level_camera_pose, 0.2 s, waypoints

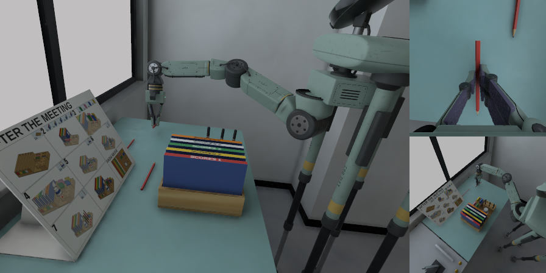R -189 431 1061, 5 98 -20, -100 5 -1, 7. Base. Camera 1269, 4 41 91, 99 -10 0
R453608515505598480400505499007 B500500500

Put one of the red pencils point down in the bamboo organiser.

R462600508511589457401510494000
